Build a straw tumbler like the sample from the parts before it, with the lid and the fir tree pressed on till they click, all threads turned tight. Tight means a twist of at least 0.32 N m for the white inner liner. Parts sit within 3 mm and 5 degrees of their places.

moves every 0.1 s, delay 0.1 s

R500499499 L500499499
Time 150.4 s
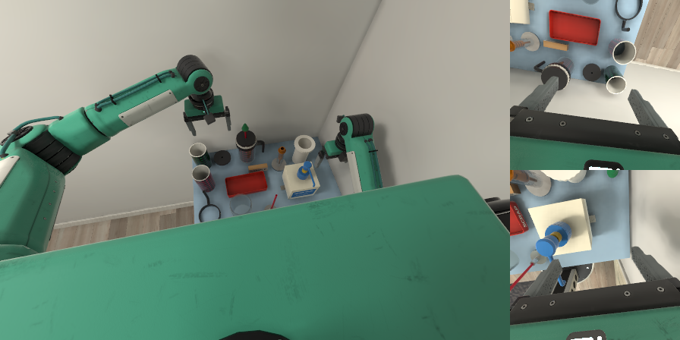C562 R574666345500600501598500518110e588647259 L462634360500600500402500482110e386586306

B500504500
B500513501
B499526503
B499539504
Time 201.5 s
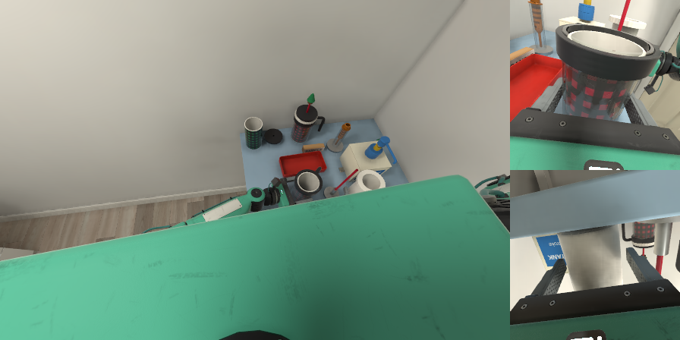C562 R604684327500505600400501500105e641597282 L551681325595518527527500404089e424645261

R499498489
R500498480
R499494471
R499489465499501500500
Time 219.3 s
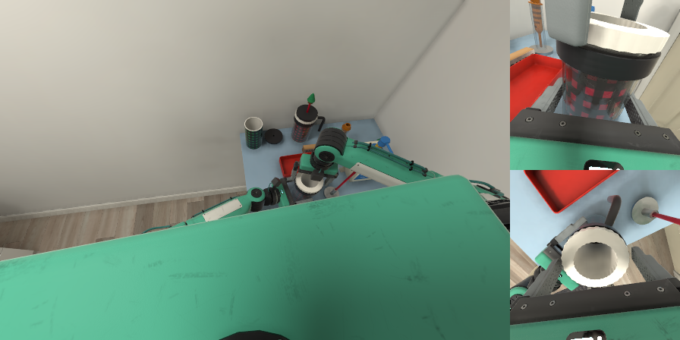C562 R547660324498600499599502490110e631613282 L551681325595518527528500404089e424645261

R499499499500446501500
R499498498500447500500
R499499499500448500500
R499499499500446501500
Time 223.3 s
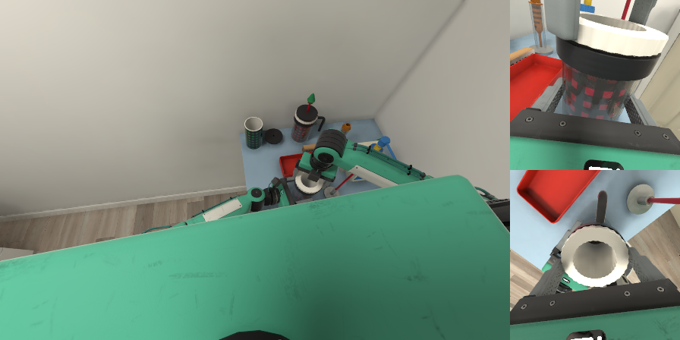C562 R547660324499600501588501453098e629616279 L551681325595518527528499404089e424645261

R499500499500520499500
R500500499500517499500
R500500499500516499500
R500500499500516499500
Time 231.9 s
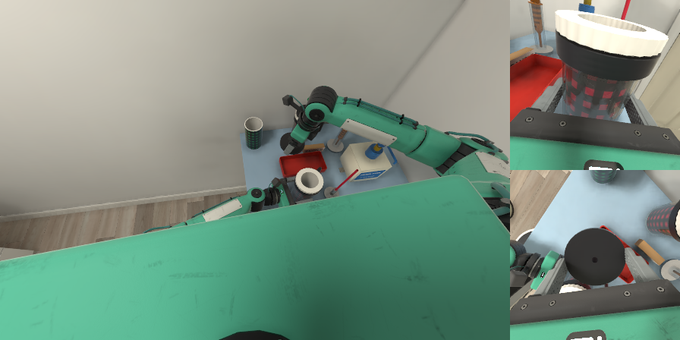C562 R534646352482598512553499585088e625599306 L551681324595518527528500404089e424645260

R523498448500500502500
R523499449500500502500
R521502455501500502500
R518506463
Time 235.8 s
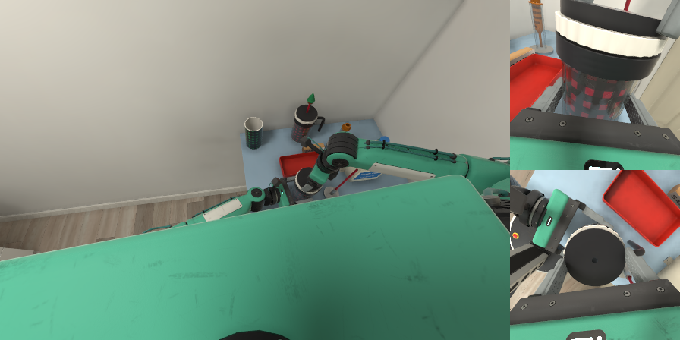C562 R548657324488599509553499585088e641593288 L551681325595518527528500404089e425645261

R499501498
R499498498
R499497498
hold
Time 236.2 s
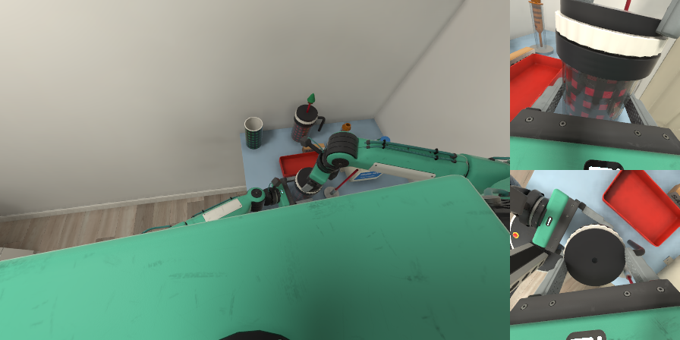C562 R548657324488599508553499585088e641593288 L551681325595518527528499404089e424645261

hold
R499497497499500500522
hold
R500497499
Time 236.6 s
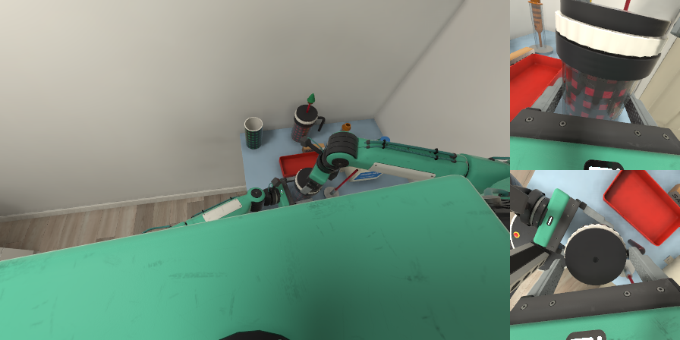C562 R547657323488599508553500585110e641593288 L551681325595518527527500404089e424645261

R500496499
R501490499500501500500
R505482498500503500500
R516478498498511500500
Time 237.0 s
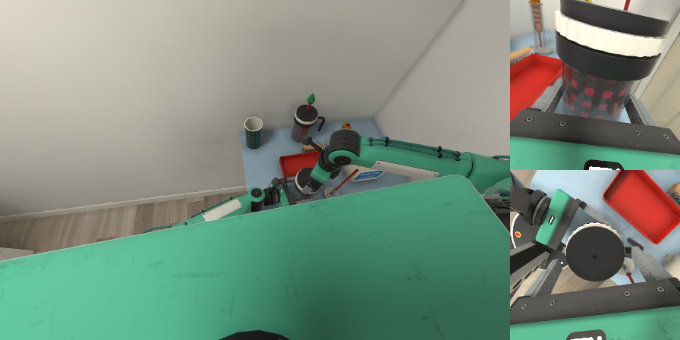C562 R548654323488599507554500584110e641592288 L551681325595518527527500404089e424645261

R529477499496520499500
R538478500495527498500
R542478501495532497500
R542476501496534496500
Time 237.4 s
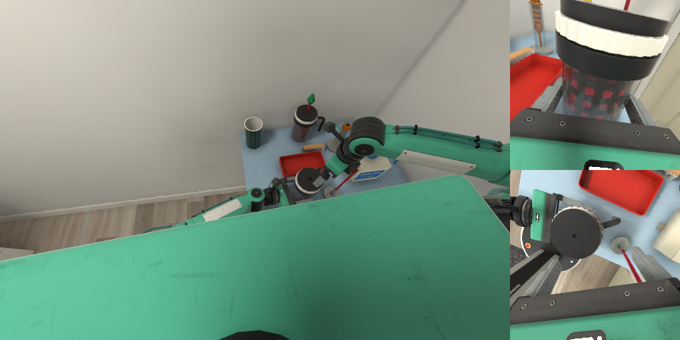C562 R561645323492600505578504563110e648579283 L551681325595518527528500404089e424645261

R540474501496534496500
R534472501497530497500
R527474501498524497500
R516484500498516497500
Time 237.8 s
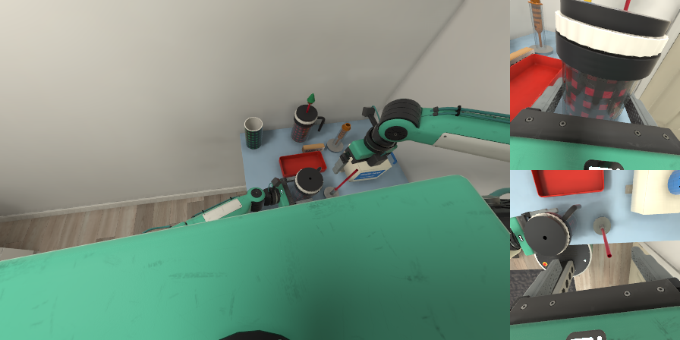C562 R577634324498600502598502521110e654560275 L551681325595518527528500404089e424645261

R506495500499509498500
hold
hold
hold
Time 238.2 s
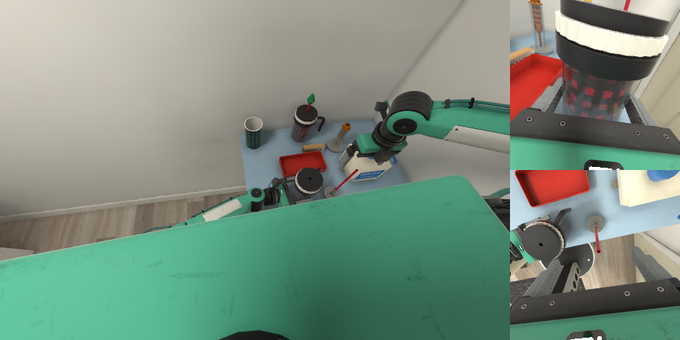C562 R580632324500600500600500509110e655555273 L551681325595518527527500404089e424645261

hold
hold
R499500498
hold
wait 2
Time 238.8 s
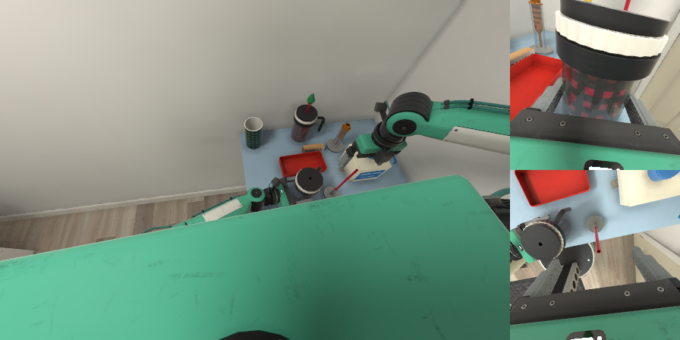C562 R580632324500600500600500510110e655556274 L551681325595518527528500404089e424645261

R499499499500500500460
R499499499500500500460
R499499499500500500460
R499499499500500500464
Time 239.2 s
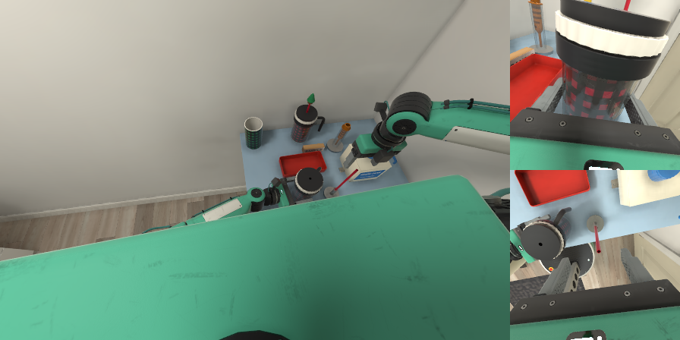C562 R580632324500600500600500510067e655556274 L551681325595518527528500404089e424645261

hold
hold
R501503498
R503509497501500502500
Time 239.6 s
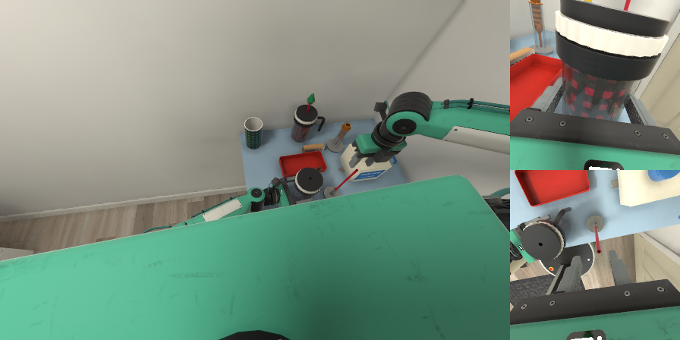C562 R580632324500600500600500510042e655556274 L551681325595518527528500404089e424645261

R504516496
R503522496501500502500
R500526497501500501500
R499526499
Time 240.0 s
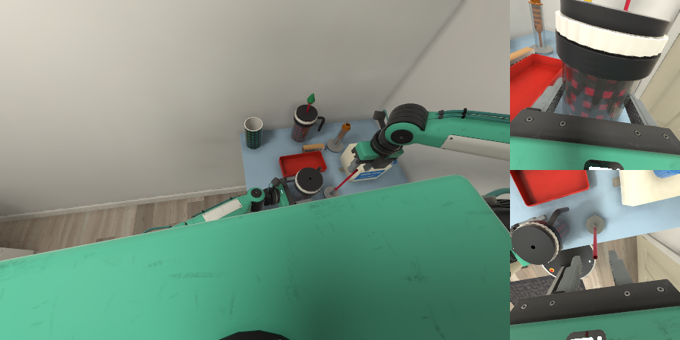C562 R582640323497600501599503510042e656554273 L551681325595518527528500404089e424645261

R499523499
R499518499
R499511499
R499504499
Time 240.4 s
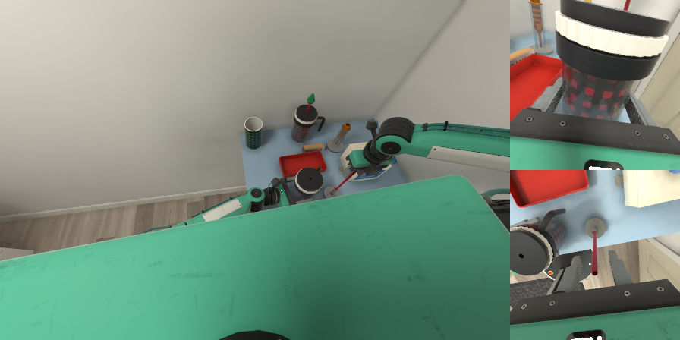C562 R582650324497600502600503510042e655561274 L551681325595518527528500404089e424645261

hold
hold
R499499499500500500460
R499499499500500500460
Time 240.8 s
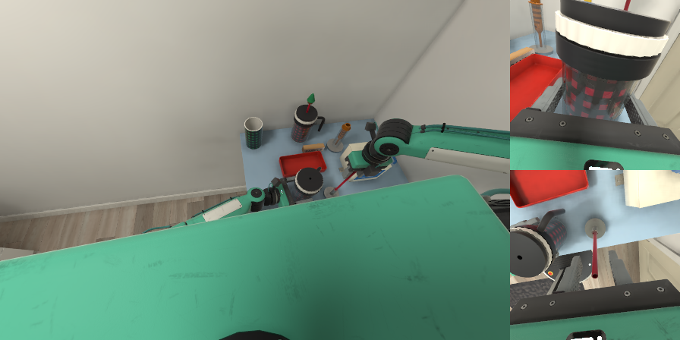C562 R582650324497600502599503510038e655561274 L551681325595518527528500404089e424645261

R499499499500500500473
hold
hold
hold
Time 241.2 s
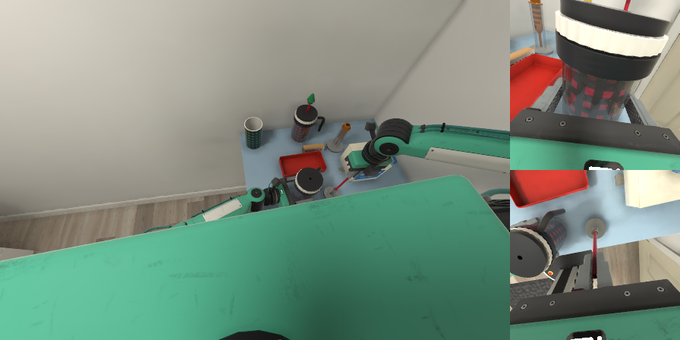C562 R581650324497600501599503510006e655561274 L551681325595518527528500404089e424645261

R499494498
R499485498
R500472499
R500460499500501500500
R498452500500506500500
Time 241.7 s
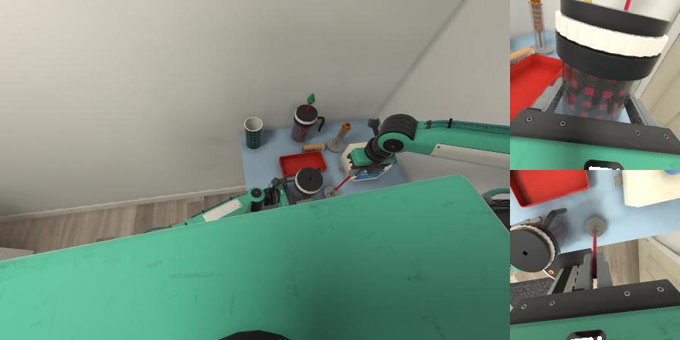C562 R581644323497600502599503510006e655557273 L551681325595518527528500404089e424645261

R493449502500514500500
R487450503499520499500
R480451503499524499500
R472454503499527500500
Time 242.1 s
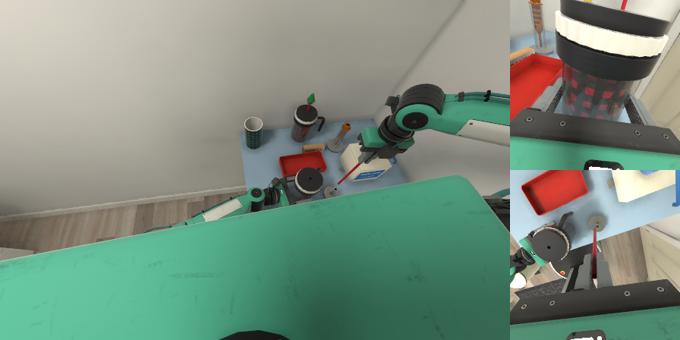C562 R579624324498600502600502492006e656551272 L551681325595518527528500404089e424645261

R465459502499529500500e484545539
R460467500499528499500
R454475497499527499500e465545560
R452486495499524499500e463528559
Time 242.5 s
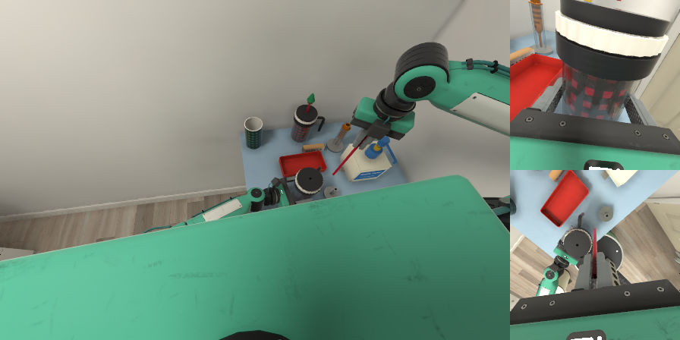C562 R564605325499600501586501449006e646573293 L551681325595518527528500404089e424645261

R455498493500520499500e466514550
R467507494500515500500e478504531
R482512495500509501500e491500512
R493510497500504501500
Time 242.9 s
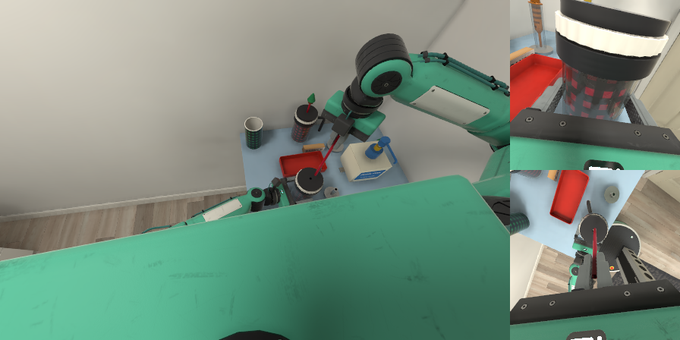C562 R549605323500600501571500429006e637576307 L551681324595518527527500404089e424645261

hold
hold
R499499499
hold
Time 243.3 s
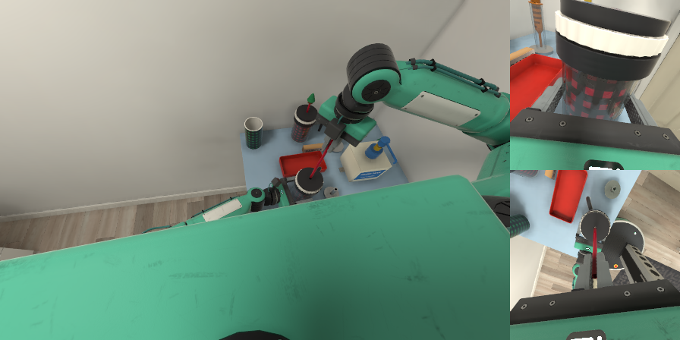C562 R547607323499600500568501427006e636576308 L551681325595518527528500404089e424645261

R499501499
R500503498
R500505498
R499504498
R499503498
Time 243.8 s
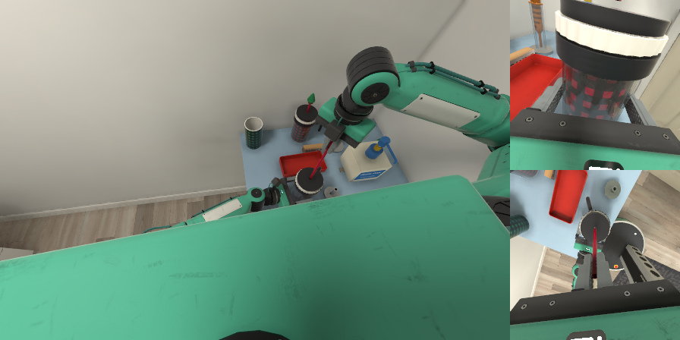C562 R548609323499600500568501427006e636576307 L551681325595518527528500404089e424645261

R499503499
R499502499
hold
hold
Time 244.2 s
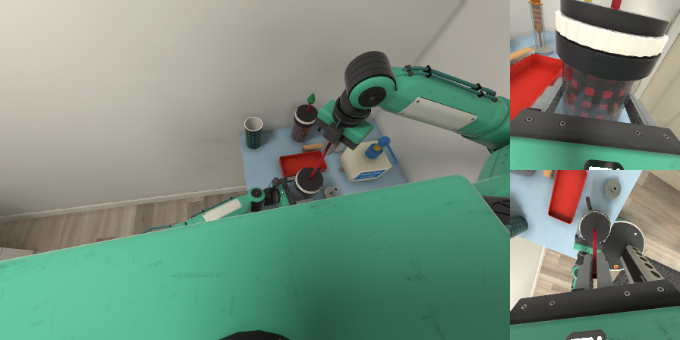C562 R548611323499600500568501427006e636577307 L551681325595518527528500404089e424645261

R499508498
R499519498
R500531499
R500540499
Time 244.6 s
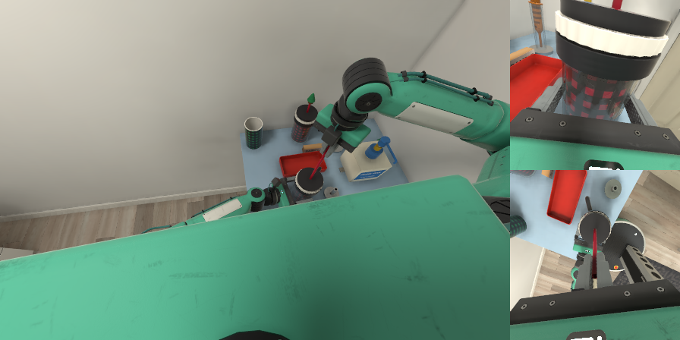C562 R548615323499600500568501427006e637578306 L551681325595518527528500404089e424645261

R500544499500500499500
R499545499
R499545498
R499542498
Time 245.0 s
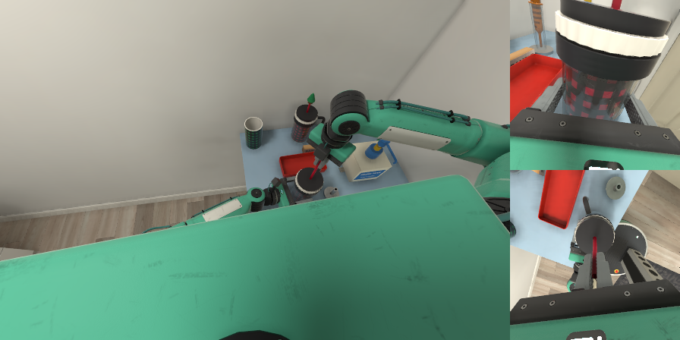C562 R548633323500600500568500427006e637585301 L551681325595518527528500404089e424645261

R499532499
R500522499
R500513499e500501499
R499507498
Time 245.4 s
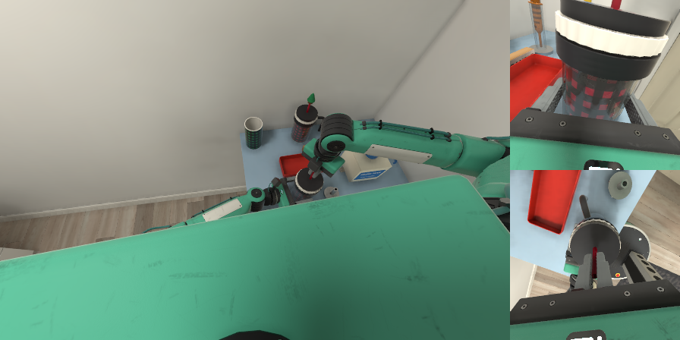C562 R548647323500600500568500427007e637590299 L551681325595518527528500404089e424645261

R499502499
hold
hold
R499499499500500500540
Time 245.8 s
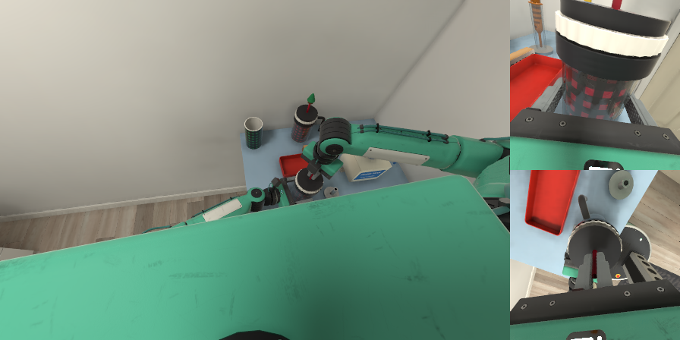C562 R548650323500600500568500427007e637590299 L551681325595518527528500404089e424645261

R499498499500500500540
R499498499500500500540
R500496499
R500488499
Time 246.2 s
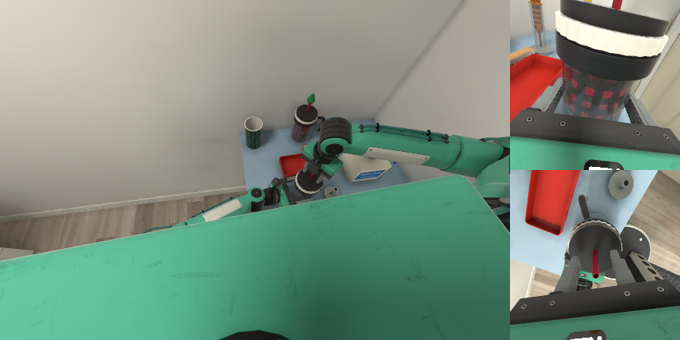C562 R547649323500600500568500427055e637590299 L551681325595518527528500404089e424645261

R499479499
R499471499
R500469501
R505474508500501499500
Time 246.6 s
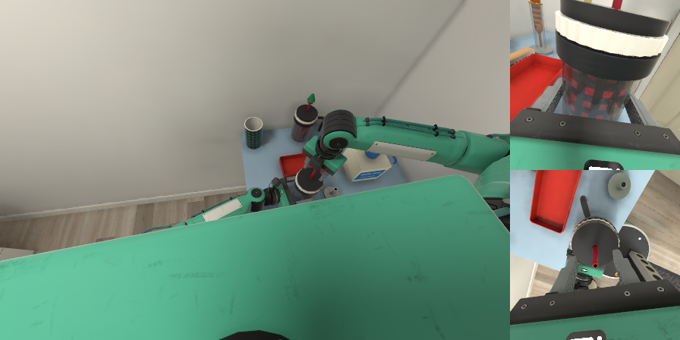C562 R548642324500600500568500427055e637587300 L551681325595518527528500404089e424645261

R512483517500503499500
R521490529500504499500
R528495537501504498500
R534499541501505498500
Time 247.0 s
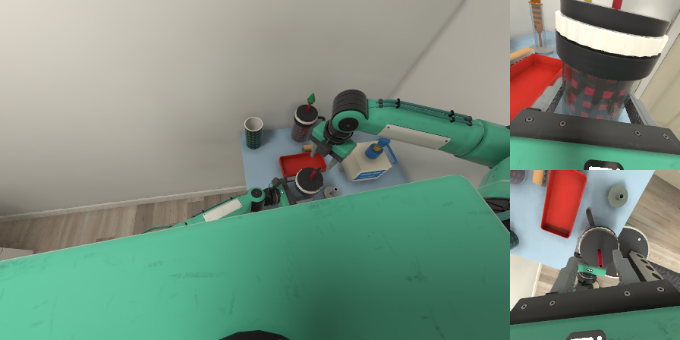C562 R553634331501600500566499425055e640582299 L551681325595518527528500404089e424645261

R536502540501506498500
R538504538501506497500
R538506537502506497500
R540508535502506497500
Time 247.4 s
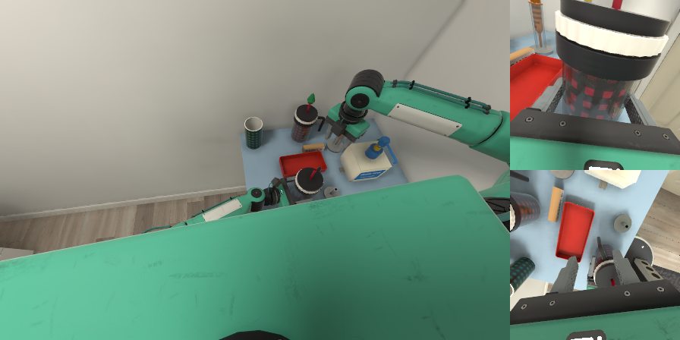C562 R568635348504600500559498420055e643577296 L551681325595518527528500404089e424645261

R541510533502506497500e504492497
R542512532502507497500
R542513530502507497500
R543515528501507497500
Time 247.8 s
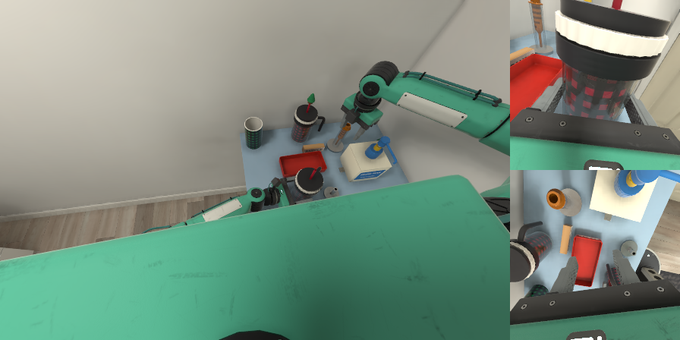C562 R586639363508600502552497414055e645574294 L551681325595518527528500404089e424645261

R544517526502507497500
R544519524502507497500
R544520523502507497500
R544521521502506497500
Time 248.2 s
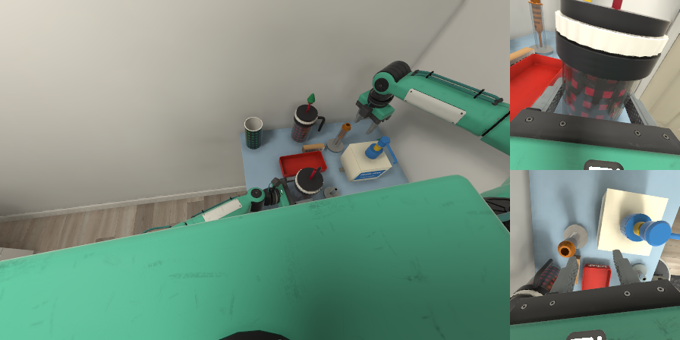C562 R607648376513599502541497409055e644576295 L551681324595518527528500404089e424645261

R543522519502506497500
R544524517502506497500
R544526516503506497500
R542528513503506498500
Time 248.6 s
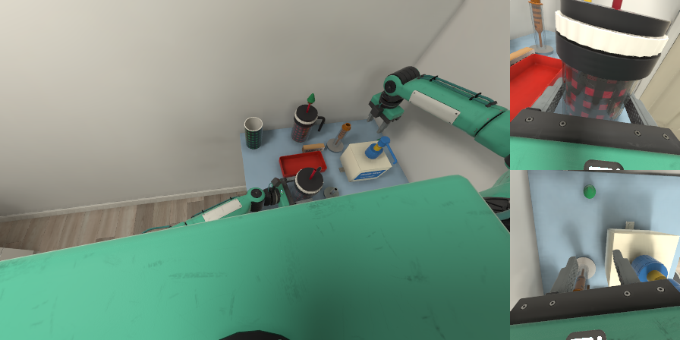C562 R627659385516599503532497405055e642580296 L551681324595518527528500404089e423645260

R542531511502506498500e489512511
R538533508502505498500
R533533507502504498500
R522527504
